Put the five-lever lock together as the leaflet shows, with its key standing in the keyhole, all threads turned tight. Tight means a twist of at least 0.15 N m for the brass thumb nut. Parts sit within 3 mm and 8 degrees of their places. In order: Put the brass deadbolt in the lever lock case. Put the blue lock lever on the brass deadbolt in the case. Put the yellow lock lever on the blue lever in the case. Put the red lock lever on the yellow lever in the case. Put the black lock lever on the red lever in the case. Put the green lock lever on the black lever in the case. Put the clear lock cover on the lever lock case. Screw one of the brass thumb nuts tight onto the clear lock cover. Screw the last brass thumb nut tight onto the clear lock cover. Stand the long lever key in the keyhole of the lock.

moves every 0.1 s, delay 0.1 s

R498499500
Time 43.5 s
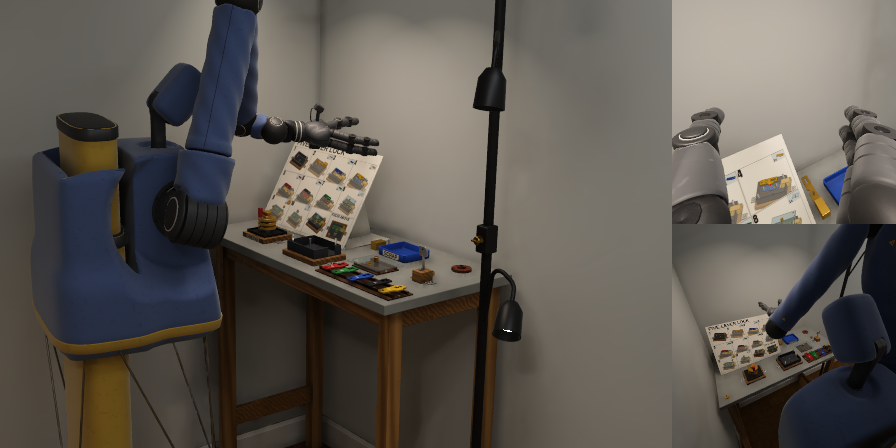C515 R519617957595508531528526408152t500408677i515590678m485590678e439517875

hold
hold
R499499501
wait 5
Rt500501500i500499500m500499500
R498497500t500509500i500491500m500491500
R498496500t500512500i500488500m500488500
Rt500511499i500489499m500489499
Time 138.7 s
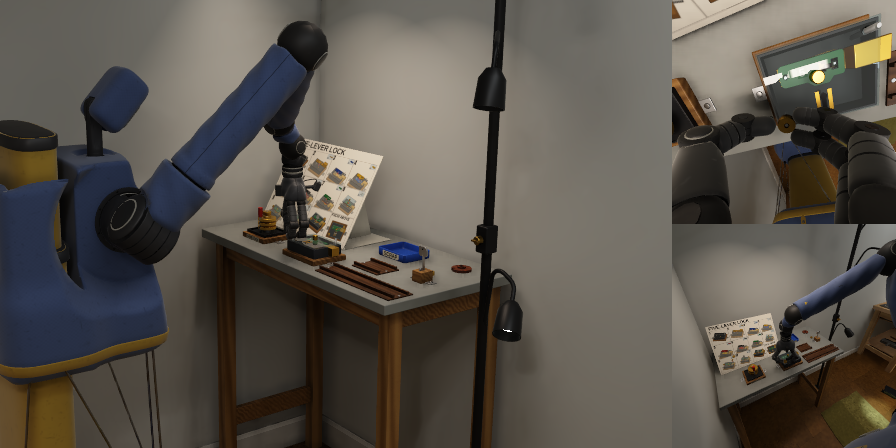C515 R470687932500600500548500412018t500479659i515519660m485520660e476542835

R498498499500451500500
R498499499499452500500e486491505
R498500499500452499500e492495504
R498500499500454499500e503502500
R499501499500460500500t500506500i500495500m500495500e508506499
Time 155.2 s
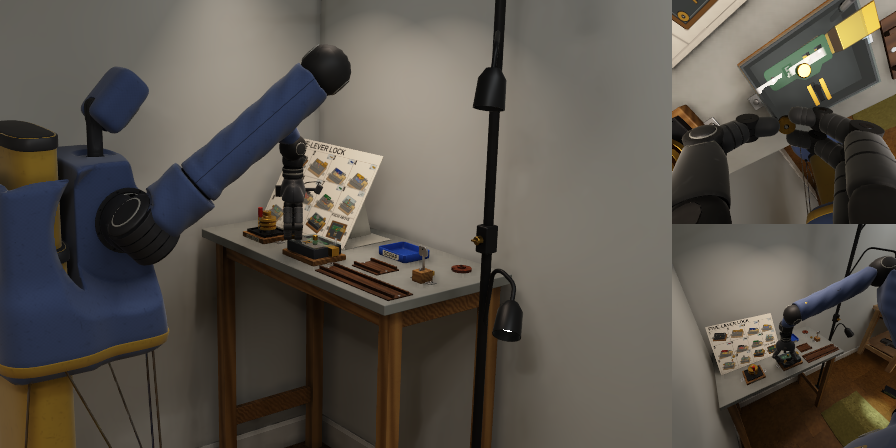C515 R471688932500600500478500402008t500484658i515514659m485514659e494559832

R499499499500551500500e511513499
R499499499500549500500
R499499499500548500500e511512498
R499499499501548500500
R499499499501548500500e510512498
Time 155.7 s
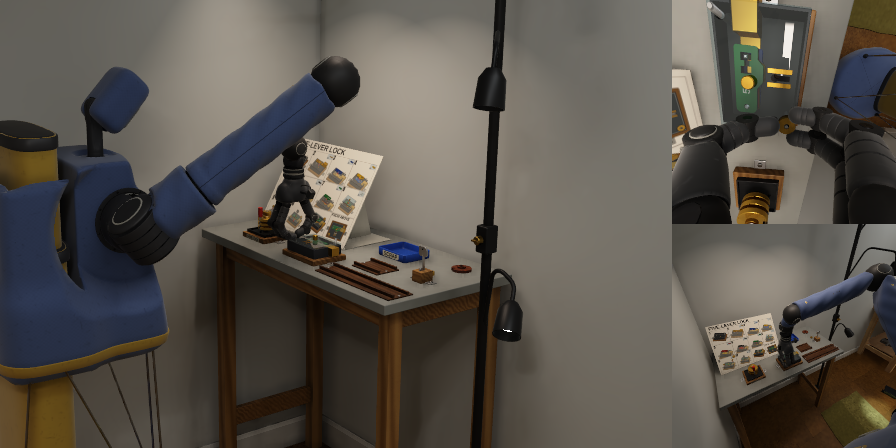C515 R471688932500600500413500451008t500483658i515514659m485514659e500565831

R498499499500547501500
R498499499500547501500e508511500
R498499499500547500500
R497499499500548500500
R497499499500548500500e508512499
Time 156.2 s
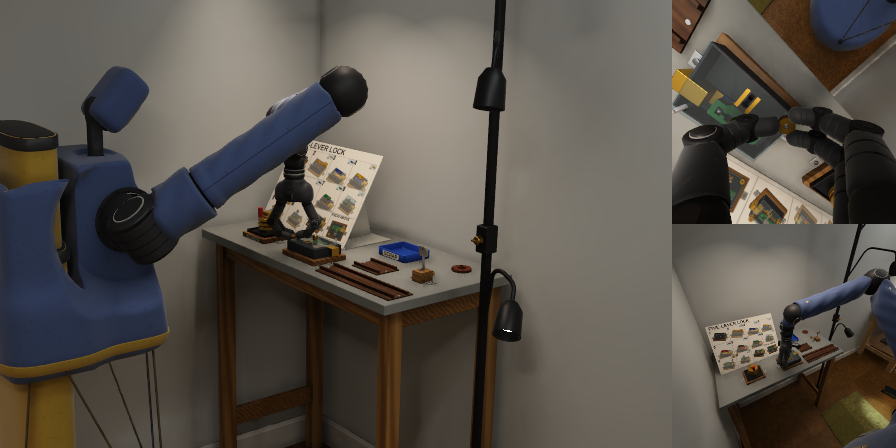C515 R471688931500600500411500546008t500483658i515514659m485514659e504571830

R497499499500547500500
R497499499500547500500e506510500
R497499499500548500500
R497499500500548500500e507511500
R497499500501546500500e499498499
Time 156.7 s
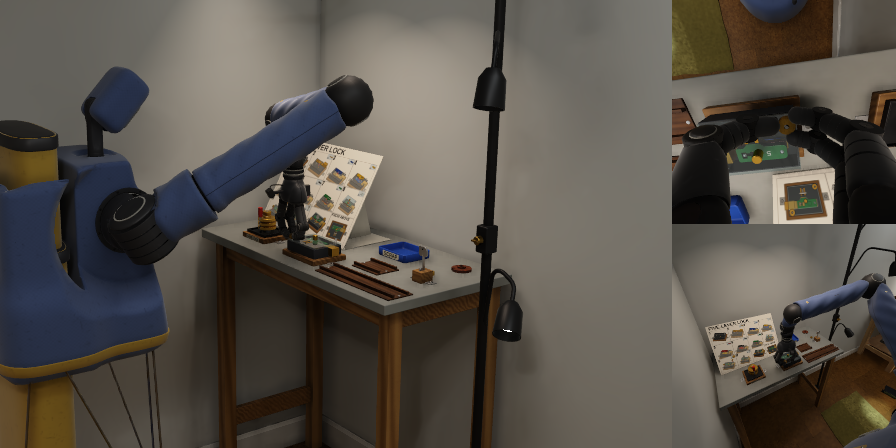C515 R471688930500600500481500598008t500484658i515514659m485514659e507576831

R497499500501544500500e495491499
R497499501500537500500
R497499501500527501500e503505500
R498499500500513500500t500503499i500498499m500498500
R498498500500499500500t500500501i500500501m500500501
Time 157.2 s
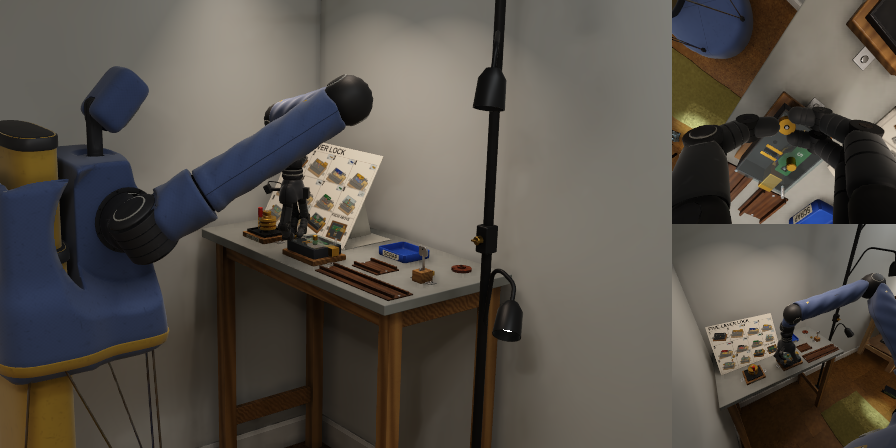C515 R470688930500600500537500593008t500484658i515514659m485514659e506574831

R498497500500486500500t500498500i500501500m500501500
R499498500500475500500t500497499i500502499m500503499
R499498500500465499500t500497499i500503499m500503499e496494499
R499498501500458499500
R499498501500455500500m500502500e494491499
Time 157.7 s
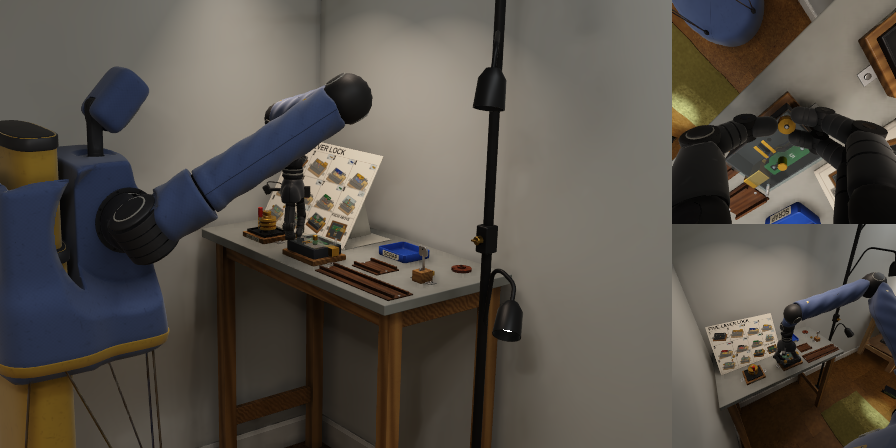C515 R471687930500600500496500600015t500480658i515518659m485518659e504571830

R500500501500454500500
R501501500500456499500
R500500501500460499500i500501500e495493501
R499500501500468499500t500505501i500496501m500496501
R499500501500477500500
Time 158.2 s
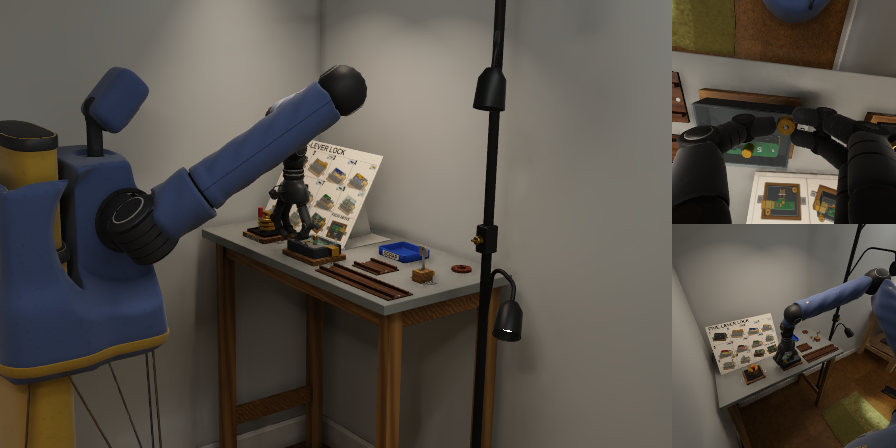C515 R471688931500600500426500567017t500480658i515519659m485519659e501567830

R499500500500486500500t500500501i500495500m500496500
Rt500500499i500500499m500500499
Rt500503498i500499498m500498498
Rt500506497i500497498m500496498
R499499500500500500500t500506497m500495498
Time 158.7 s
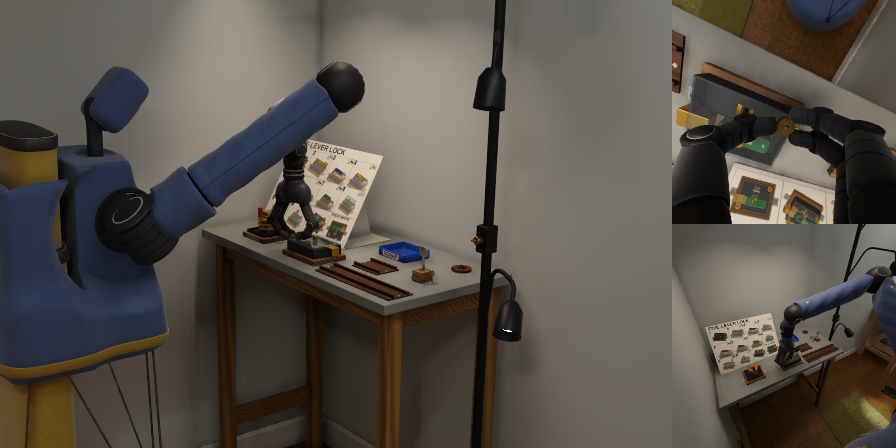C515 R471688931500600500415500553011t500482658i515515659m485516659e501566830

Rt500506498i500496499m500495498
Rt500506498m500495498
R498499500500502500500t500510495i500493497m500492496
R498499500500506500500t500512493i500491495m500489495
R498499500500511500500t500512493e501502502
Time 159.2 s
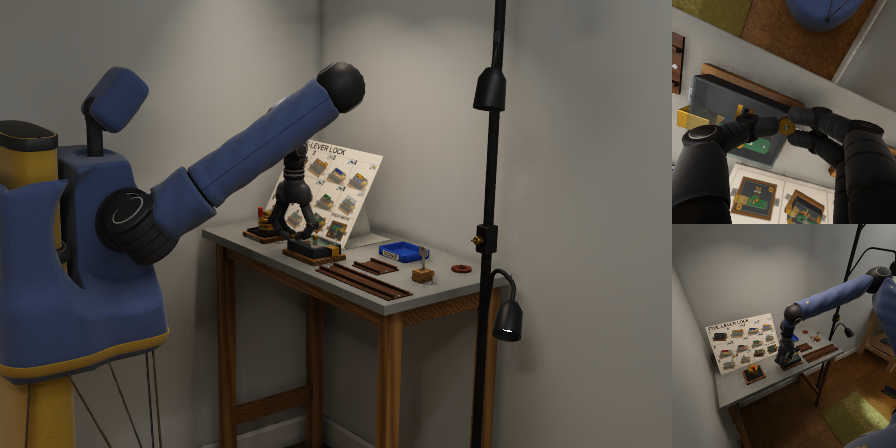C515 R471688931500600501417499556008t500484657i515513659m485515659e501567830

R498499500500516500500t500513494i500491496m500489495
R497499500500520500500t500513494m500489495
R497499500500523500500
R497499500500525500500e503506502
R497500500500525500500
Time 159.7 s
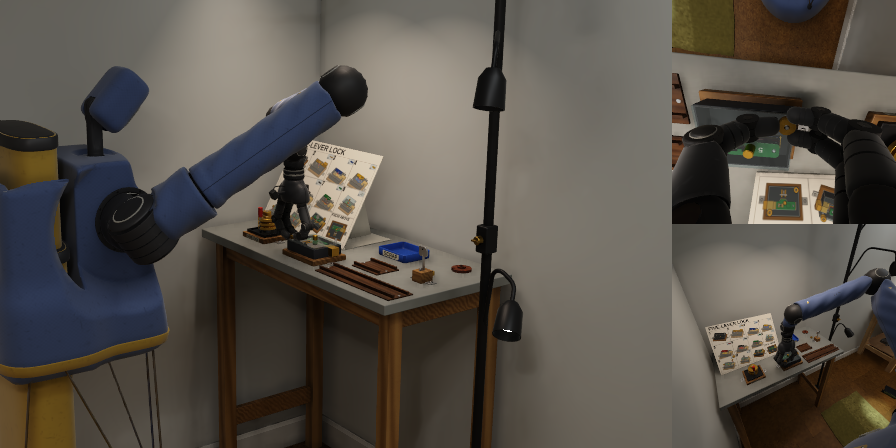C515 R471688930500600501444499583007t500484658i515512659m485515659e503569830

R497500501500525500500
R498500501500525500500
R498499501500521500500e503505501
R499499501500515500500
R499500501500511500500
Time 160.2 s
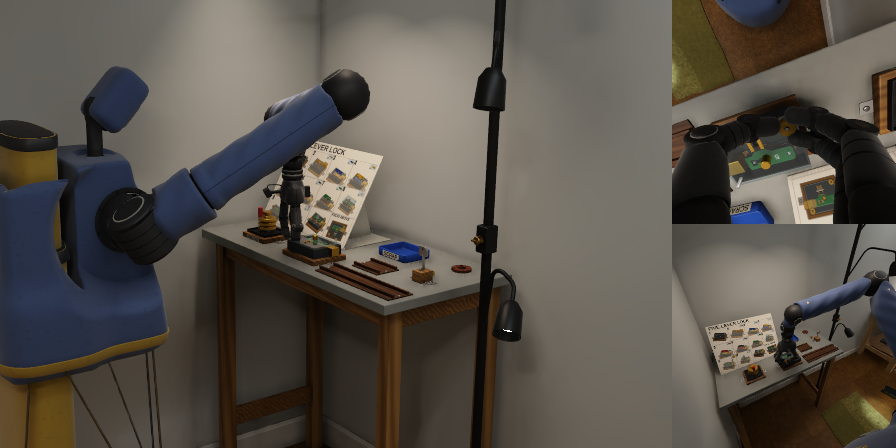C515 R470688930500600501479499598005t500485658i515509658m485516660e504571830

R499500501500509500500
R500499501499508500500
R500499501499509501500
R499500501500509501500
R500500501500509500500
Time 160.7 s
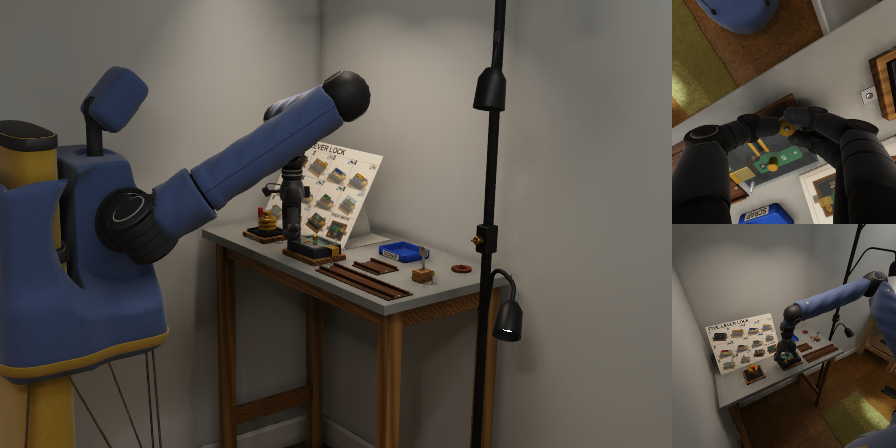C515 R470688930500600500494500600005t500485658i515509658m485516659e505572830

R500500501500509500500
R500499501500509500500e501502499
R500499501500509501500
R499499500500499500500
R499499500
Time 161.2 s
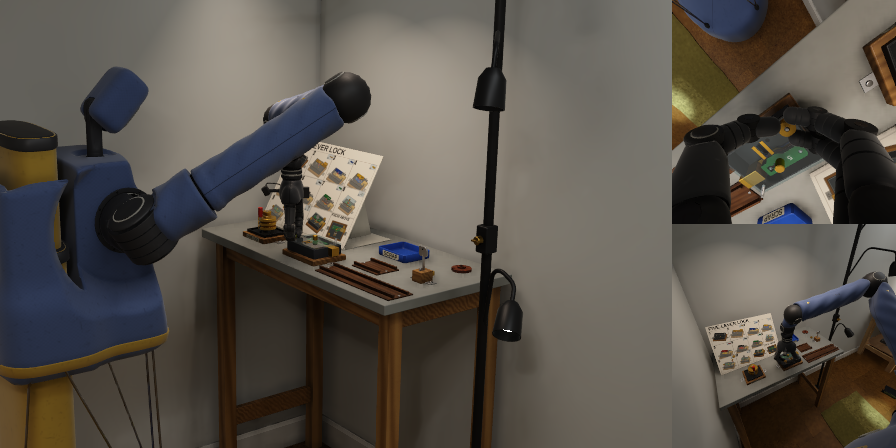C515 R470688930501600501503499600004t500485658i515508658m485516659e505572830

Rt500512493m500487494
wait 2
R499498500t500510494i500497498m500488495
R499496500t500504498i500499499m500495498
R499495501t500499500i500501500m500499500
R499493501t500498500i500502500m500501500
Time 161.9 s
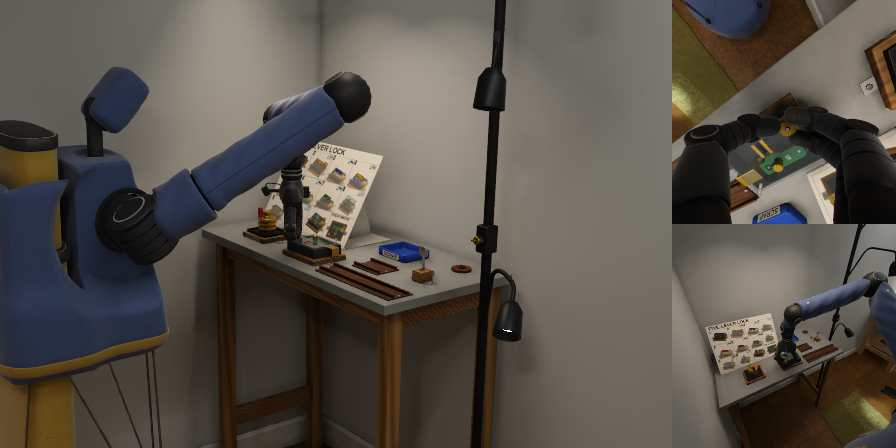C515 R470688930501600500502500600007t500484658i515510659m485517660e505572830

R500485501500499500500t500497499i500503499m500502499
R503477501501496499500t500501499i500499499m500499499e490482492
R515470504503485497500t500498500i500505500m500502500e487476486
R529467509505473494500t500493501i500511501m500507500e490479480
R540473511508464489500t500492501i500512501m500506500e495486474
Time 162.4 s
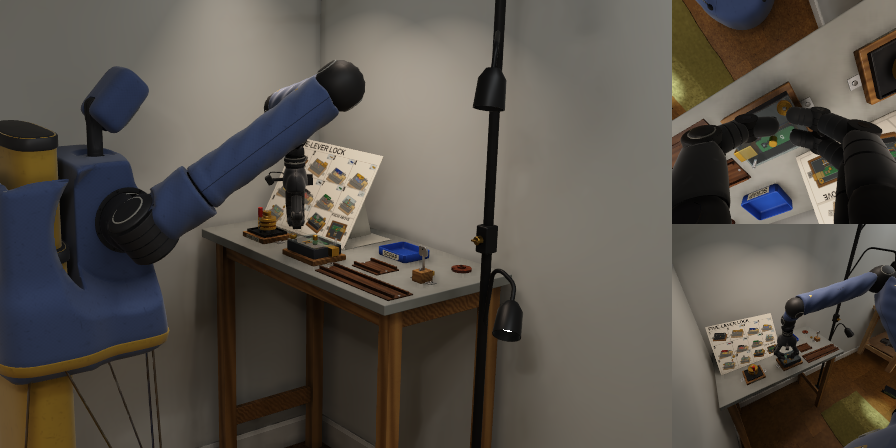C515 R477676932504600505480496598015t500480658i515516659m485520660e500563824

R544482511511460483500i500508501e500493468
R543488509511461479500i500504501e502497466
R540492506509462475500e504500467
R538495504506462472500e505502469
R536498501503463470500e505504471
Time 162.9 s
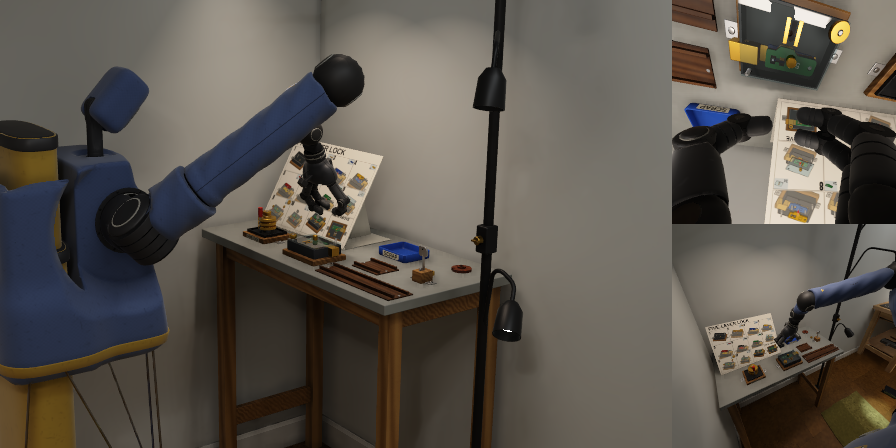C515 R503670938530589535415508552027t500475659i515524660m485524660e500560808

R536499498499465469500e505505475
R535500495496467469500e506506477
R533502492492468470500e505506480
R532503489487470471500
R530503487483471473500
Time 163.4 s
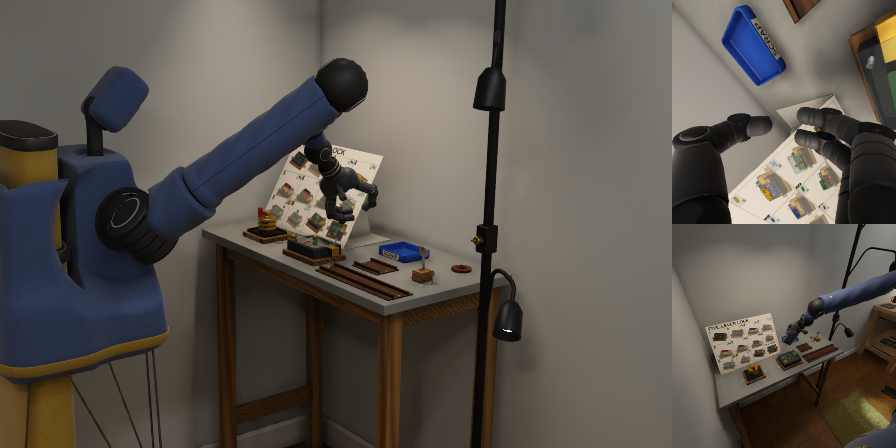C515 R521670935547575547416554497027t500475659i515524660m485524660e502562797

R529503485480472476500e501503485
R529504482478472478500e499500486
R526504480475472482500e498499487
R524504479473472486500e497497491
R523504478472471490500e496495493
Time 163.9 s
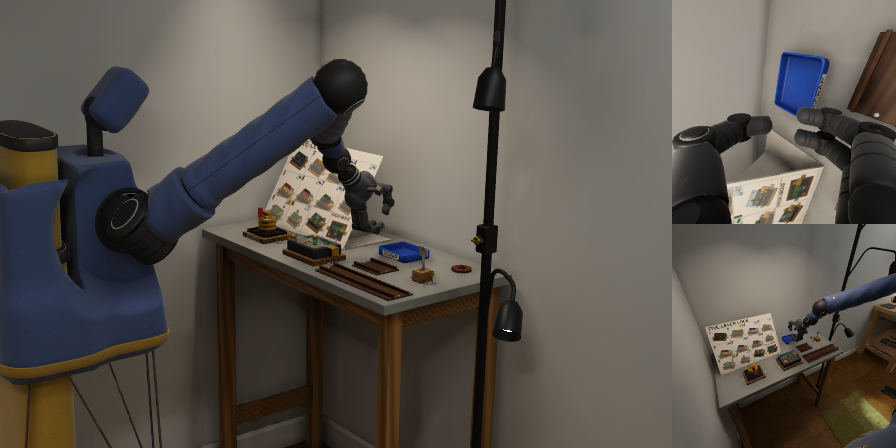C515 R537673925549576542458563435027t500475659i515524660m485524660e500561790

R522504476471470493500e495494496
R521505474471470497500e495494501
R521506473472469501500e495494505
R520506472473467504500e496494511
R519508470475466506500e498496514
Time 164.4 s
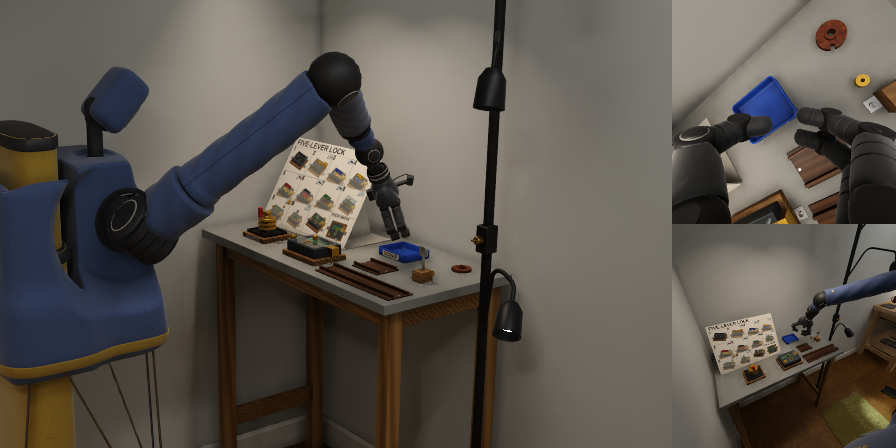C515 R550678908529594521517516403027t500475659i515524660m485524660e497557791

R519509469478466509500e499497520
R518511469482467510500e503502519
R518512468485468511500e511512514
R518514468488470510500e518521509
R517517471492474508500e519524504
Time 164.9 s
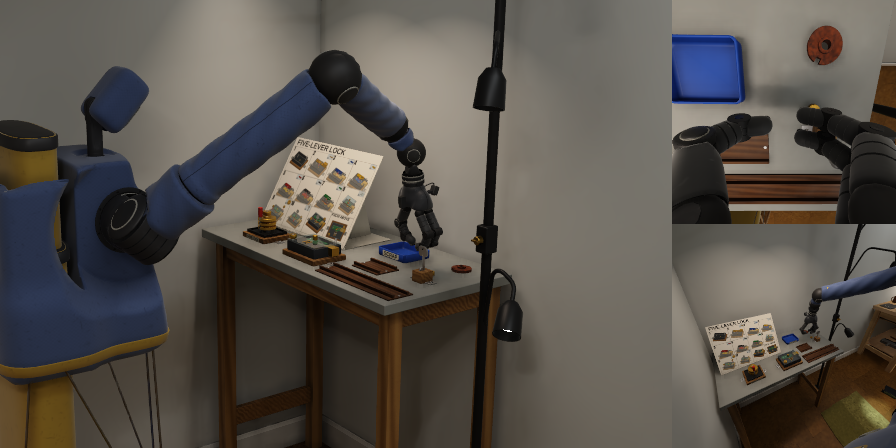C515 R559685892505600504565500424027t500475659i515524660m485524660e500559797

R515518476495479505500e518524500
R510515484497486502500e516523497
R506510492499493500500e514521496
R502505497e509513499
Re504506502
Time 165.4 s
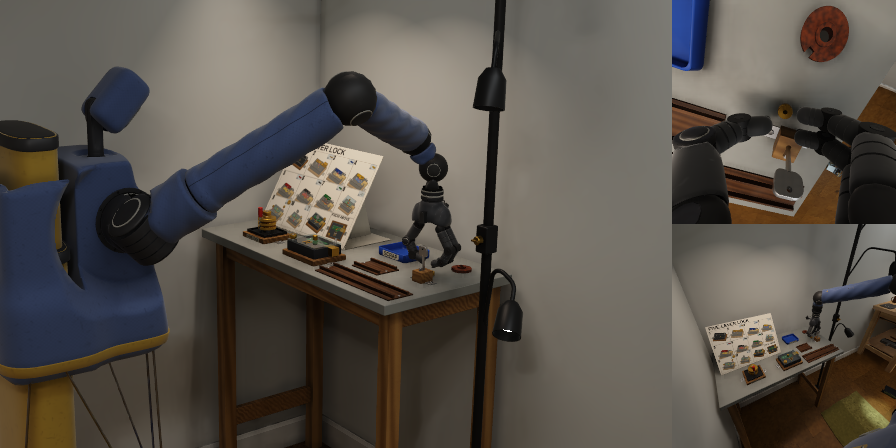C515 R565692885499600500581501441027t500475659i515524660m485524660e506569794

hold
hold
R499501503499499500500e505507504
R499504504e508512504
R499507504e509514501
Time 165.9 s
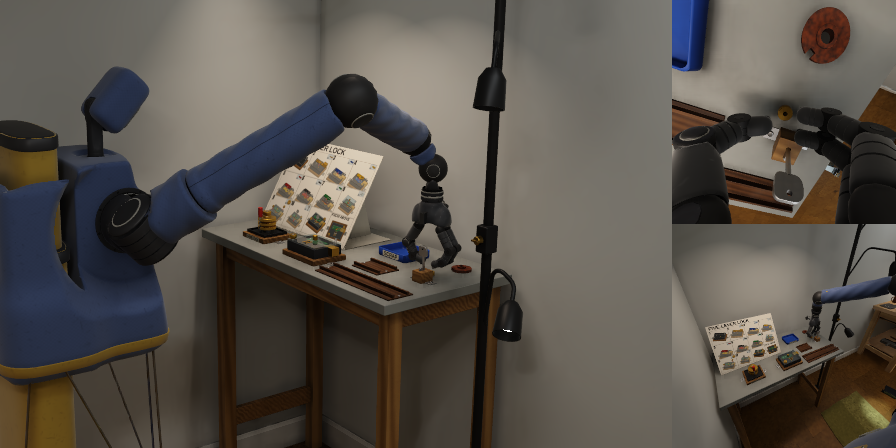C515 R564694885499600499581500442027t500475659i515524660m485524660e508571795

R499508503e510516498
R499510501e512520496
R498512500t500506500i500496500m500496500e513523495
R499509501i500489500m500489500e511521495
R499504500t500505500e508515497
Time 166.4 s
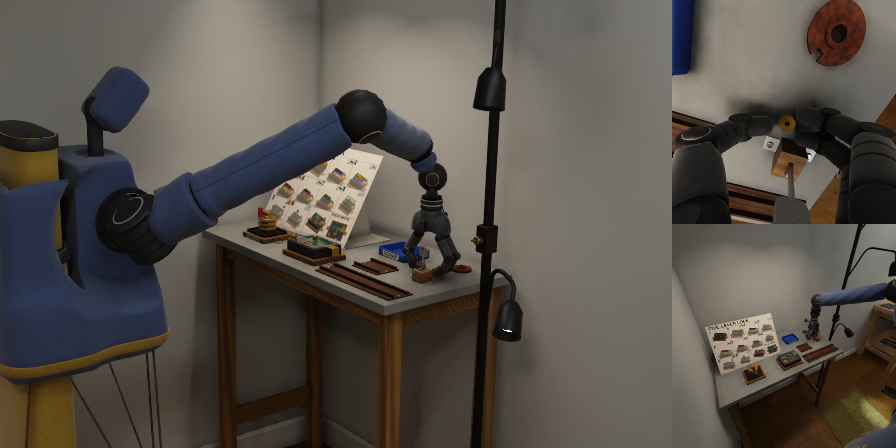C515 R564700886500600500581500442019t500479659i515520660m485520660e513580793

R498501500t500503500i500495500m500495500e505509499
Rt500502500i500497500m500497500
Rt500499499i500499499m500499499
Rt500501498i500497498m500497498
Rt500504497i500495498m500495498
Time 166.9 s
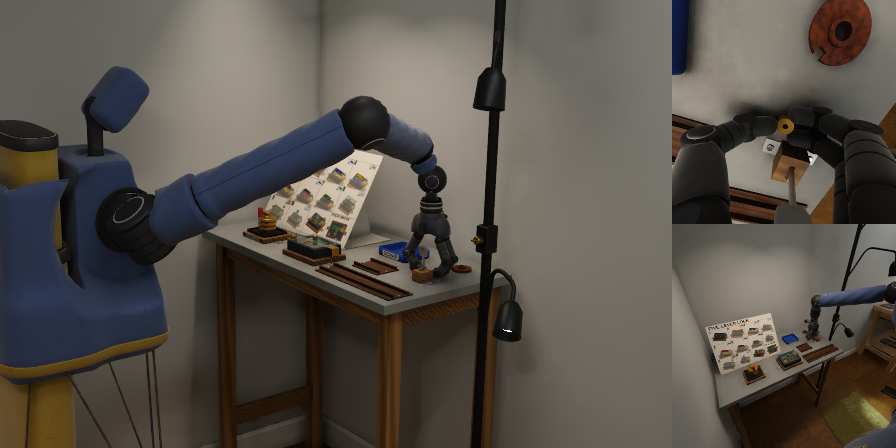C515 R564700886500600499581500442011t500480658i515514659m485514659e514581792

Ri500496498m500496498
Rt500506498i500495499m500495499
Ri500495498
R499498500m500495498
Rt500506498i500494498m500494498
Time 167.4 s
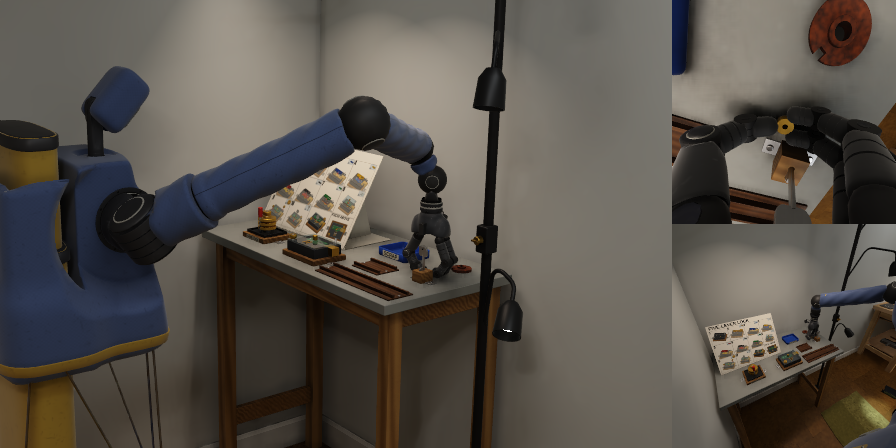C515 R564700886500600499581500442008t500482658i515512660m485513660e514581793

R499494502
R498486505500499499500t500505498i500495498m500495498
R496479515502497497500
R493476529504495493500t500504498i500496498m500496498
R490477542506494488500e500500504
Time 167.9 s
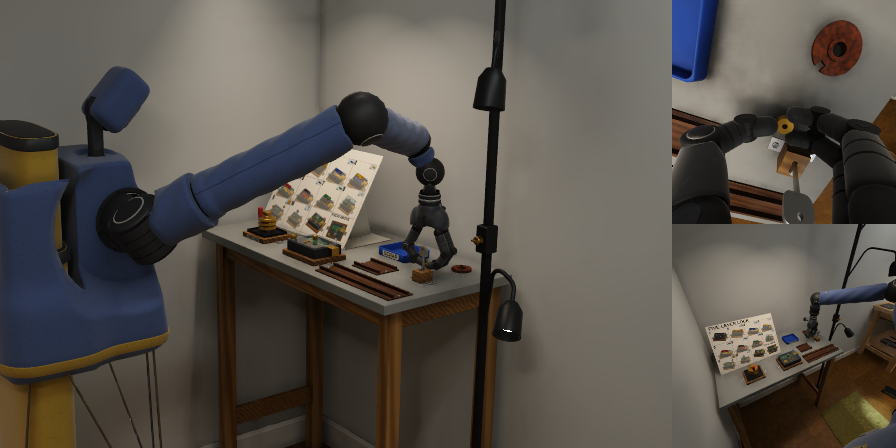C515 R563692895507600504584496446008t500481658i515512660m485512660e512578794

R487479549510492482500e503506495
R482481550513490478500
R477481549514488477500
R468482546511487481500m500497498
R460483539507488487500
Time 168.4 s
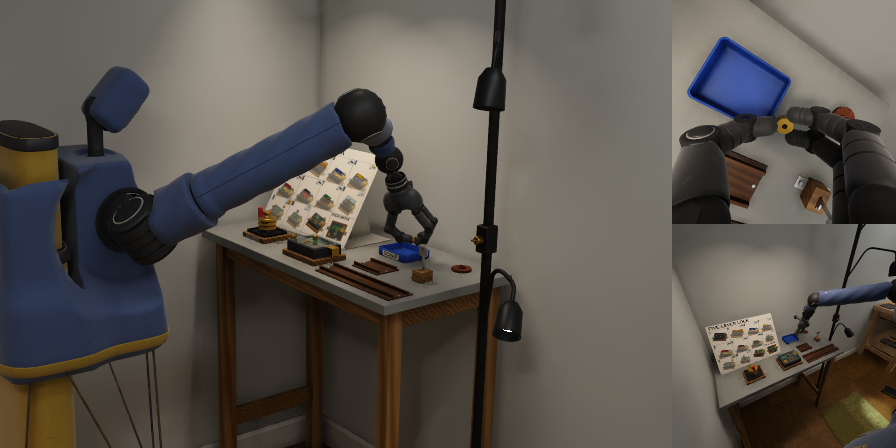C515 R554683919536590526588476459008t500481658i515512660m485512660e511576793

R453485529501488495500t500503498i500497498e493488511
R448487516494487504500e490484516
R445490505487487512500e490484520
R445492496483488517500t500504498i500496498m500496498e490485526
R446496490481489518500t500505498
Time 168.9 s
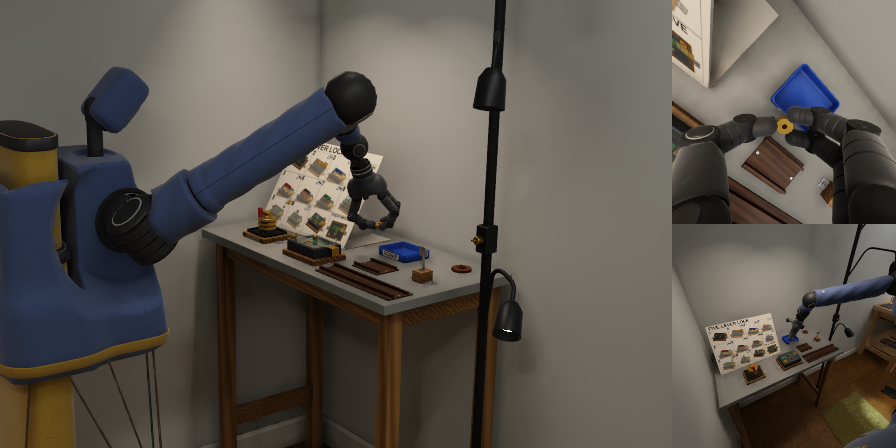C515 R526677926522595520597481484009t500481658i515512660m485512660e505567803

R449500486482491517500
R455503486486493514500
R462505488491494509500
R472507492495496505500
R482508496
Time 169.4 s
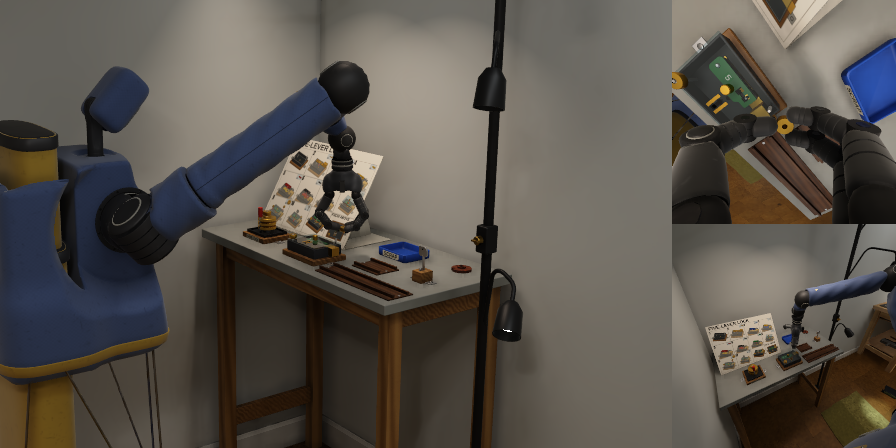C515 R503680919501600501600499499008t500481658i515512660m485512660e503564811

R490507499
R495503500499500501500
hold
hold
hold
